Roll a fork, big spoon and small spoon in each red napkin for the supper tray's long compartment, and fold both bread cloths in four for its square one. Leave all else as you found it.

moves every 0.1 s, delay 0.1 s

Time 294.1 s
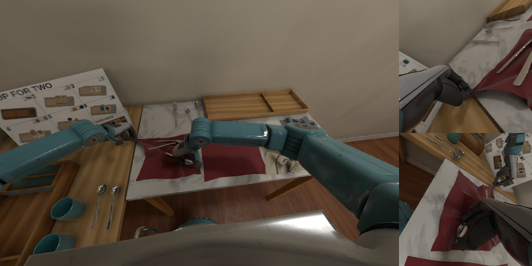C552 R488632313523597494407524527047t515515624i521578626m504577625e571576303 L418632342509600502493502400000t514449620i522445626m504450623e379564256

hold
Rm500503501 Lt504482490i497522489m501506497
Rm500508502 Lt503488494i498517492m501504498
Rm500508502 Lt502495498i498512495m501502499
Lt502496499m501501500
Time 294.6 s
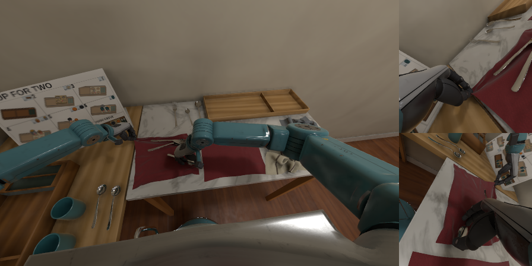C552 R489633313524597493407525527045t515515624i521578626m504573625e572576303 L418632342509600502493502400000t515449620i523445626m504450623e379564256

Rm500502500
Lm500502499
Lt502495498
R499498500
R499496500500501501500t500501500i500498500 L501500501
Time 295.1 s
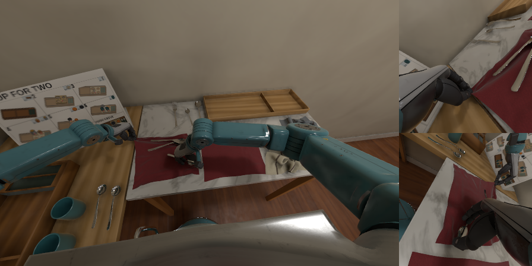C552 R489632313524597493407525527048t515515624i521578626m504578625e572576303 L418632342509600502493502400000t514449621i522445626m504449624e379564256

R498491501500503501500i500499500m500499500e501495503 L502499501
R498488502501506502500t500502500i500498500m500498500 L502498501
R496486503501508502500t500504500i500497500 L502498502
R496488503501511502500t500502500m500498500 L502499502
R494490503502514503500t500504499i500496499 L502499502
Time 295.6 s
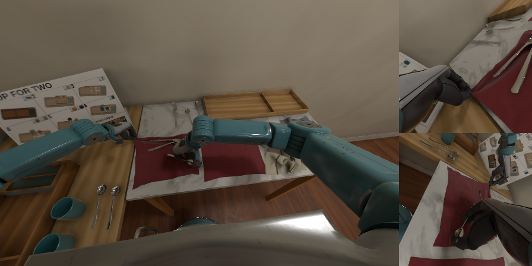C552 R488628313521598492409522535044t516517624i521576626m504576625e572574304 L418632343509600502493502400000t514449621i522445626m504449624e379564256

R494494503502516503500t500509498i499493498m500496499
R494497503502517502500t499500500i500499500m500499500 L501499502
R494498503502518502500t500504500i500496500m500498500 L501500502
R493498503502518502500t500498501i500502501 L502500502
R494498504502518502500t500503500i500498500m500498500
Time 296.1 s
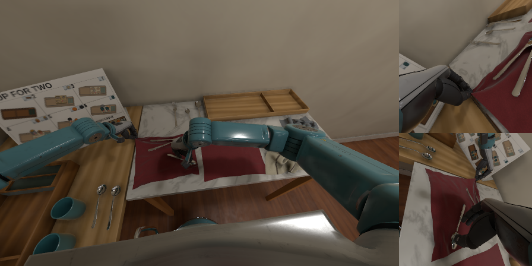C552 R485624315514599490422517560035t515522624i521571625m504574625e570577303 L419631344509600502493502400000t514449620i522445626m504449624e380564257

R494498503502517502500t500500501i500501500 L501499501
R494497503503517502500t500503500i500497500 L501499502
R494498503503518502500t500509498i500493498m500497499
R493500503503518502500t500501500i500501500m499500500e486504498 L501500502
R494501503503518501500t500503500i500499500m500499500
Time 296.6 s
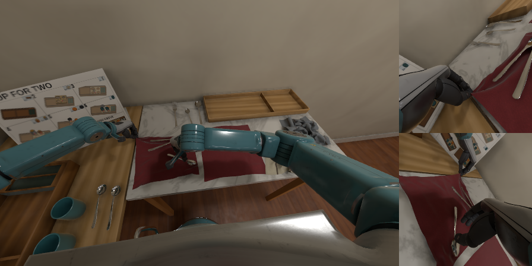C552 R481623317507599491445511583028t515526624i521567625m504571625e564581300 L420631345509600502493502400000t514449620i522445626m504449624e380564258

R494501503503518500500t500497501i500502501 L502500501
R494501503502517500500t500501500 L502500501
R494501503502517500500t500506499i500496500m500497500 L502500502
R494502503503518500500t500499500i500499500
R494502503503518500500t500503500i500498500m500499500 L501500501
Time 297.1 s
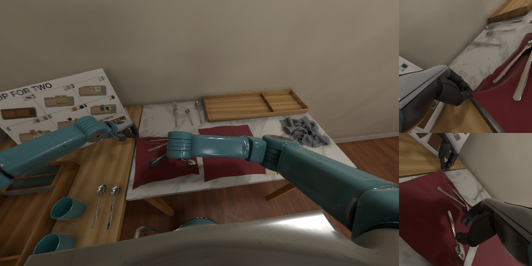C552 R478624318503600493475507597025t515529624i521567625m504570625e555584298 L421631346509600502493502400000t514449620i522445626m504449624e381565259

R494502503503518500500t500497500i500501500m500498500 L501500501
R494501503503517500500t500499500i500499500 L501500502
R494501502503516500500t500501500m500499500
R495501502503514501500t500506499i500496499m500499500e484496499 L500500501
R496501501502510501500t500499500i500499500m500500501e490493503
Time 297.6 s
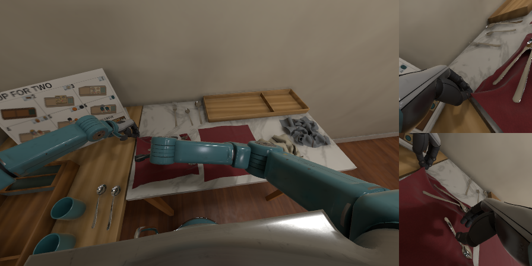C552 R474625320501600498510502600022t515529624i521565625m504567625e543585294 L421631346509600502493502400000t514449620i522445626m504449624e381565259

R498500502501506500500i500501500m500499500e493493504
Rt500496501m500499500 L501500500
R500500500500501500500
hold
hold
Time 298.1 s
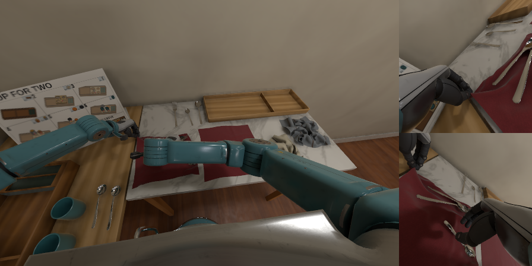C552 R473625321501600500518500598023t515528624i521565625m504566625e542584295 L421631346509600502493502400000t514449620i522445626m504449624e381565259

R500501500t500501500
R500503500500501500500i500501500e499496503
R500506500500502500500t500505499i500498500m500499500e499495504
R500508500500503500500t500501500i500499500e498496503
R500509499500504500500t500503500e498498501
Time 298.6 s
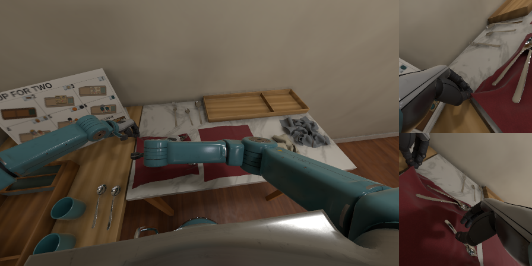C552 R473627321500600500520500598020t515530624i521565625m504565625e541583296 L421631346509600502493502400000t514449620i522445626m504449624e381565259

R501509499500503500500t500498500e498498501
R500506499500502500500t500499500e498497501
R500505500500502500500e499497502
R500506500
R500508500
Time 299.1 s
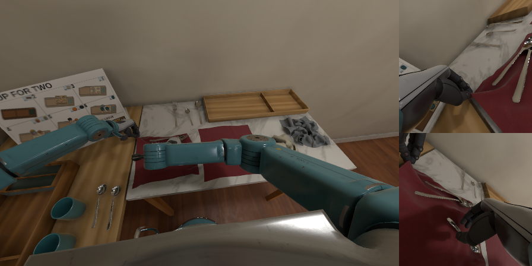C552 R473631320500600500525500597020t515530624i521564625m504565625e540581297 L421631346509600502493502400000t514449620i522445626m504449624e381565259

R500508500
R500507500
R500505500
R500504500
hold
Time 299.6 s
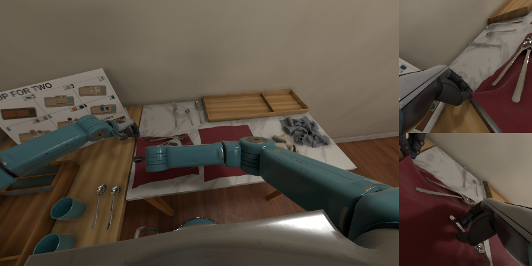C552 R473634320501600500525500597020t515530624i521564625m504565625e540582296 L421631346509600502493502400000t514449620i522445626m504449624e381565259

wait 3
Rt500504499i500498499m500499499
Rt500501500i500499500m500498500
Rt500501500m500499500
Rt500504499i500498500m500499500
Rt501509498i500495499m500498499
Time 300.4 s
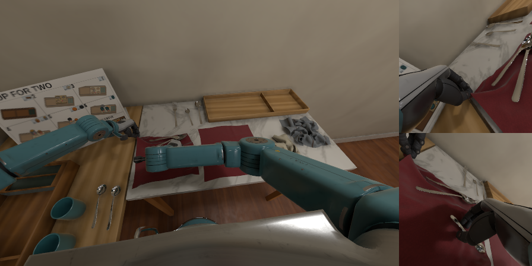C552 R473634320501600500525500597018t515531624i521563625m504564625e540583296 L421631346509600502493502400000t514449620i522445626m504449624e381565259

Rt500499500i500501500m500501500
Rt500500501i500499500m500499500
Rt499496502i500501501m500500501
Rt500499500i500501500m500501500
Rt500505499i500497500m500498500
Rt500501500i500501500m499500500
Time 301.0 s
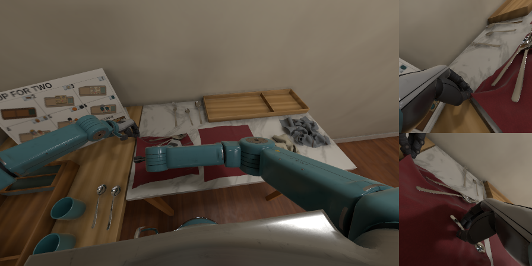C552 R473634320501600500525500597014t515533624i521562625m504563625e540583296 L421631346509600502493502400000t514449620i522445626m504449624e381565259

Rt500504500i500498500m500499500
Rt500499501m500499501
Rt500503500i500496500m500496500
Rt500503500m500495500
Rt500504500i500496500m500495499
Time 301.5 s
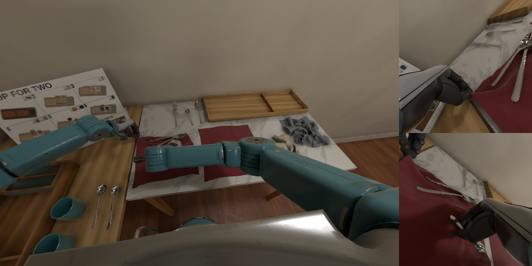C552 R473634320501600500525500597008t515537624i521559625m504560625e540583296 L421631346509600502493502400000t514449620i522445626m504449624e381565259

Rt500499500i500501500m500495500
Rm500495500
Rt500503499i500498500m500501500
Rt501509498i500495499m500501499
Rt501511497i499492498m500500499
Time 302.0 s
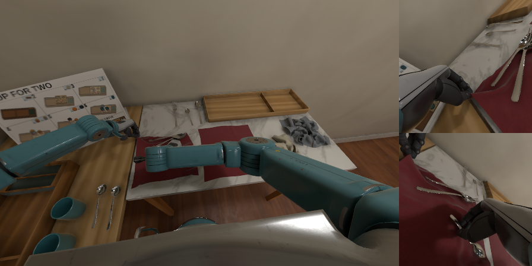C552 R473634320501600500525500597004t515538624i521558625m504556625e540583296 L421631346509600502493502400000t514449620i522445626m504449624e381565259

Rt501509497m500498499
Rt499497502i500500501m500499501
Rt499499502i501498501m500497501
Ri501497501m500496501
Rt500501500i500498500m500499500
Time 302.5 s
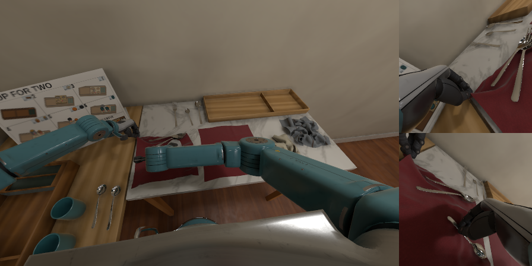C552 R473634320501600500525500597000t515542624i521555626m504555625e540583296 L421631346509600502493502400000t514449620i522445626m504449624e381565259

Rt501506498i499495498m500498499
Rt501511496i499493497m500497498
Rt501512496i499492497
hold
hold
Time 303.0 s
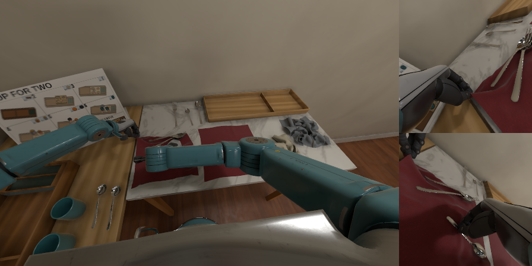C552 R473634320501600500525500597000t514544624i521553626m504551625e540583296 L421631346509600502493502400000t514449620i522445626m504449624e381565259

R500498500
R500496500
R500495500
R500494500
R500492500
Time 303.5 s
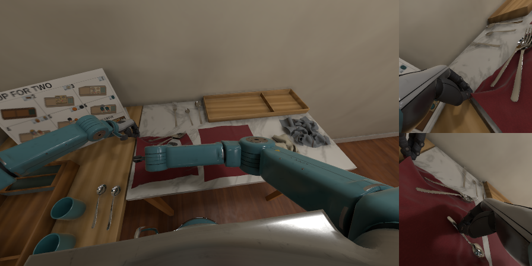C552 R473633320500600500525500597000t514545624i521553626m504551625e540582296 L421631346509600502493502400000t514449620i522445626m504449624e381565259

R500492500
R500492500e500493505
R500493500e500492506
Re500495504
hold
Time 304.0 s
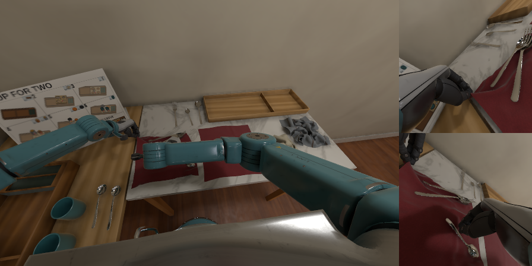C552 R473629320500600500525500597000t514545624i521553626m504551625e540580298 L421631346509600502493502400000t514449620i522445626m504449624e381565259

hold
Rt502508497i500493497 L500500500
R499500500t501503499i500497499m501500500
R497500500500501500500t501500499i500499499m500501500 L500501500
R495500500t500497500i500501500m500502501
R495500501500501500500t500490500i500507500m500508500 L500502501
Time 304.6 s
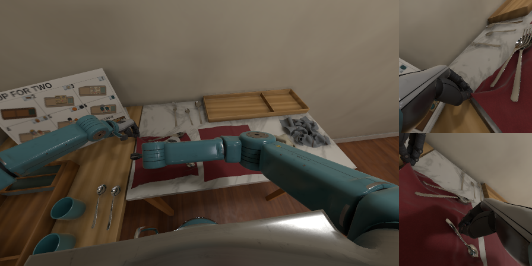C552 R473629320500600500525500597000t514544624i521553626m504552625e539579298 L421631346509600502493502400000t514449620i522445626m504449624e381565259

R494500501500501500500t500495500i500503500m500503500
R494500500500502500500t500491500i500507500m500507500 L501502501
R494500500t500497500i500503500m500503500
R494501501t501492501i500507500m500508501 L500502500
R494502501501501501500t501497500i500502500m500503500 L500502500
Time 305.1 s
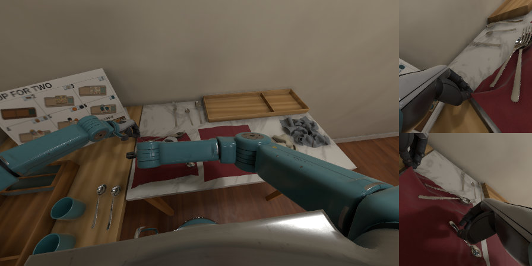C552 R470629320501600499528500596010t514534624i521560625m504559625e536579297 L421632347509600502493502400000t514449620i522445626m504449624e382565260

R496503500t501494500i500505500m500506500 L501502501
R497506500500501500500 L501502501
R498507500t500497500 L501503501
R499507500 L500503501
R500506500 L500502500
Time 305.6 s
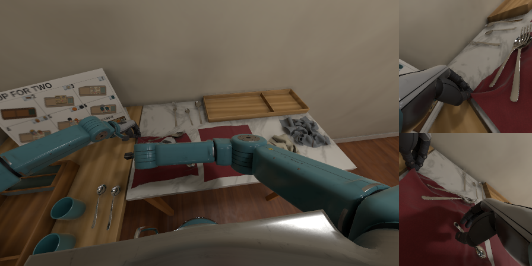C552 R468631321500600500529500596023t515528624i521566625m504566625e533579295 L422633347509600502493502400000t514449620i522445626m504449624e382566260

R500504500 L500501500
R500502500
hold
hold
hold
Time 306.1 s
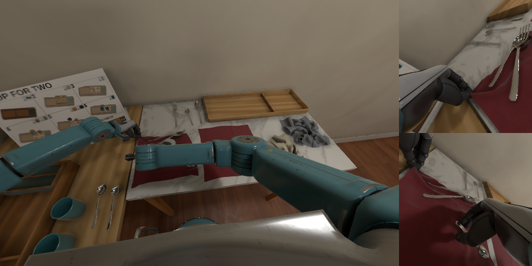C552 R468633321500600500529500596024t515527624i521566625m504567625e533580295 L422634347509600502493502400000t514449620i522445626m504449624e383566260

hold
Rt500504500i500496500m500496500
Rt500503500i500497500m500499500
Rt500501500i500499500
Rt500501500i500499500m500499500
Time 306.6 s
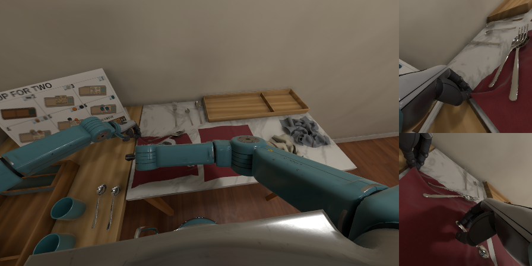C552 R468633321500600500529500596019t515530624i521563626m504564625e533580295 L422634347509600502493502400000t514449620i522445626m504449624e383566260

Rt500504499i500496499m500498500
Rt500503500i500496500m500496500
Rt500503500i500495500m500495500
Rt500502500i500496500m500495500
Rt500503500i500495500m500495500
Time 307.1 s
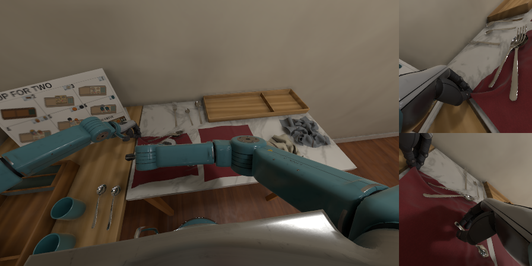C552 R468633321500600500529500596012t515533624i521559625m504560625e533580295 L422634347509600502493502400000t514449620i522445626m504449624e383566260

Rt500503500i500495500m500495500
Rt500503500i500495500m500495500
Rt500498500i500495500m500495500
Rt499500500i500499500m500499500
Rt500504499i499497498m500499499
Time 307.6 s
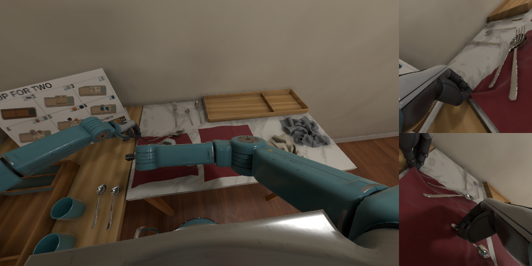C552 R468633321500600500529500596003t516535624i522552626m504553625e533580295 L422634347509600502493502400000t514449620i522445626m504449624e383566260

Rt500503501i500499500m500497500
Rt500504500i500499500m500497500
Rt500503500
Rt500505500
Rt500503499i500498499
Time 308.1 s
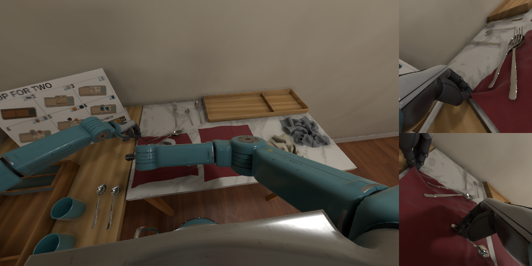C552 R468633321500600500529500596000t515539624i521551625m504550625e533580295 L422634347509600502493502400000t514449620i522445626m504449624e383566260

Rt501506498i499495498m500498499
Rt501510496i499492497m500496498
hold
hold
Rt501508497m500499499
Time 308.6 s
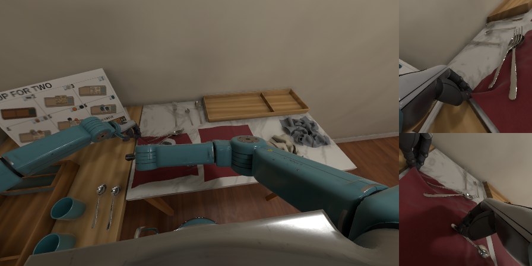C552 R468633321500600500529500596000t515542624i521550625m504548624e533580295 L422634347509600502493502400000t514449620i522445626m504449624e383566260

R500500500500499500500t501504499i499498499m500502500
R500500499500498500500t501497500i500506500m500508501
R499500499500498500500t500497501i500505500m500506501
R499500499500498500500t500492501i500511501m501510501
R499500499500498500500t500496501i500504501m501504501
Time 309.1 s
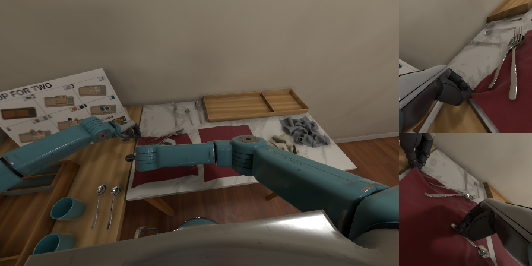C552 R467633320500600500527500596000t515539624i521555625m504555625e534580295 L422634347509600502493502400000t514449620i522445626m504449624e383566260

R500500499500498500500t500492500i500507500m500508500
R500500500500498500500t500498500i500500499m500502500
R500500500500498500500t500493500i500506500m500506500
R500501499500498500500t500498500i500502500m500501500
R500502499t500495500i500505500m500505500
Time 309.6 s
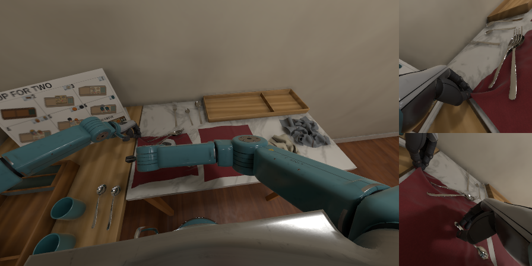C552 R467633320500600500524500597014t515532625i521561625m504562625e534580295 L422634347509600502493502400000t514449620i522445626m504449624e383566260

R500504500m500503500
R500504500
R500503500
R500502500
hold
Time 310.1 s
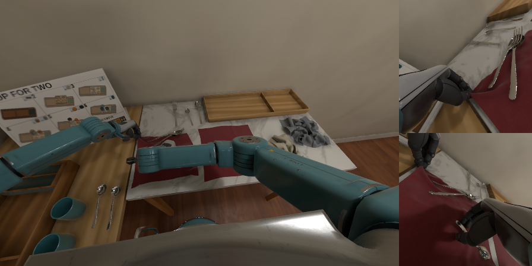C552 R467634320500600500523500597024t515528624i521566625m504566625e535581295 L422634347509600502493502400000t514449620i522445626m504449624e383566260

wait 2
Rt501502500i500498500m500498500
Rt501506499i500497499
Rt500503500i500498500m500498500
Rt500502500
Rt500504499i500497499m500499499
Rt500499500i500499500m500499500
Rt500503500i500498500m500499500
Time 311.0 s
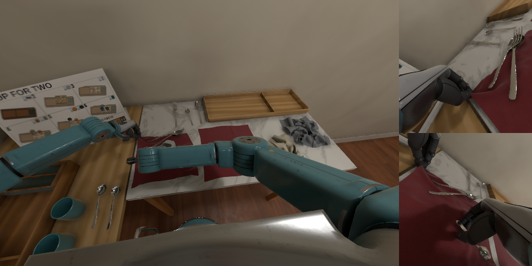C552 R467635320500600500523500597015t515533624i521562625m504564625e535581295 L422634347509600502493502400000t514449620i522445626m504449624e383566260

Rt500506499i500497500m500498500
Rt500499500i500499500
Rm500499500
Rt500501501i500497501m500496501
Rt500503501
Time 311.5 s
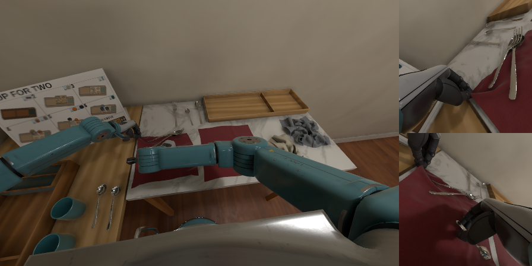C552 R467635320500600500523500597014t515533624i521561625m504562625e535581295 L422634347509600502493502400000t514449620i522445626m504449624e383566260

Rt500504500i500495500m500495500
Rt500505500i500493500m500494500
Rt500505500i500494500m500494500
Ri500494500m500494500
Rt500501499i500497499m500499499
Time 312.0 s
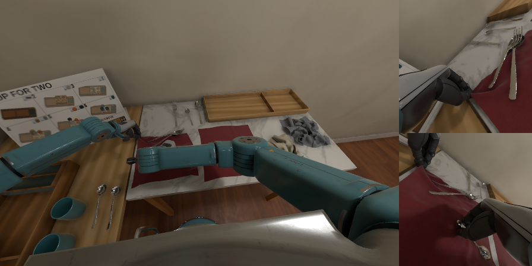C552 R467635320500600500523500597000t515539625i521553626m504554626e535581295 L422634347509600502493502400000t514449620i522445626m504449624e383566260

Rt500506498i500493498m500497499
Rt501511497i499491497m500497498
Rt501513496i499491496m500496498
Ri499491497m500497499
hold
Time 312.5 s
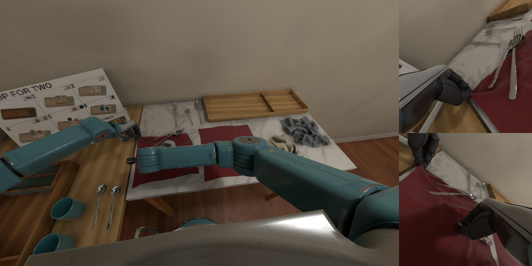C552 R467635320500600500523500597000t514542624i521550625m504550624e535581295 L422634347509600502493502400000t514449620i522445626m504449624e383566260

hold
hold
Rt502509497i499494497
R499499500
R498498500t502510497i498493497
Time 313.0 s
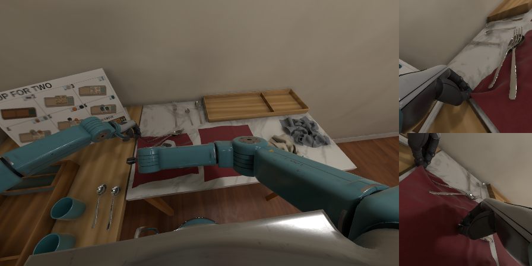C552 R467635320500600500523500597000t514542624i522550625m504549625e535581295 L422634347509600502493502400000t514449620i522445626m504449624e383566260

R497497500
R495497499500499501500
R493498498i499491497
R490499497500498502500
R488500497500498502500
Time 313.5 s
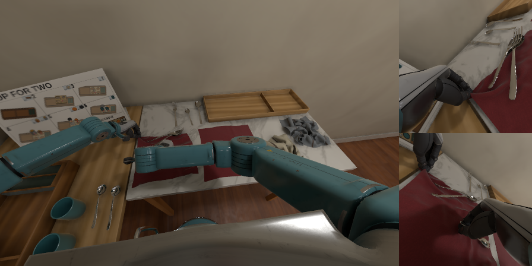C552 R465633319499600500522500598000t514543624i521551626m504550625e533580295 L422634347509600502493502400000t514449620i522445626m504449624e383566260

R488500497499498503500m500497499
R487500497499498503500e493497499
R487500497500498503500e492496499
R487500498
R487500498500499503500
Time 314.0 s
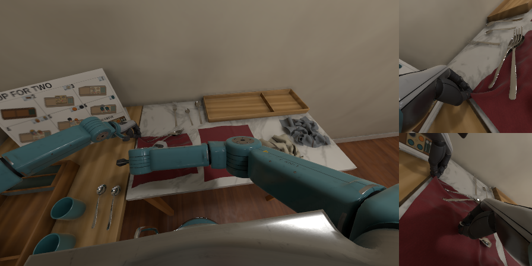C552 R458634318494600499518502598000t514542624i521551626m504549625e530579293 L422634347509600502493502400000t514449620i522445626m504449624e383566260

R487500497500498503500t502511496
R487500497500498503500
R486500498500499502500
R486501498500499502500
R487501498500499503500
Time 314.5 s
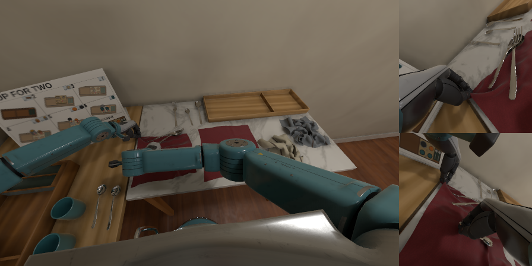C552 R450634317490599499516503599000t514542624i521551626m504549625e525579291 L422634347509600502493502400000t514449621i522445626m504449624e383566260

R489500499500499503500
R490500499500499502500
R492500499
R495500499500499501500
hold
